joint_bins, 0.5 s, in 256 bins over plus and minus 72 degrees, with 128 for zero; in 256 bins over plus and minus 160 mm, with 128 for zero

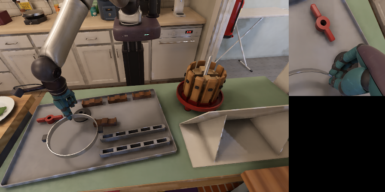R joints 22 67 -7 58 -4 62 127, 602 -287 944, 36 21 -91, -79 -45 -41, 0, tips 16 40 124, 23 54 124, 7 56 125, -10 42 56, -22 41 51. Torso joints 830. Base. Camera 1012 1 1415, -73 5 -68, 9 100 -2

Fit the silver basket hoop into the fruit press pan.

113 102 136 158 115 117 99 0 128 128 128 128 128 128 128 128 128 128 128 128 128 128 128 128 128 128 128
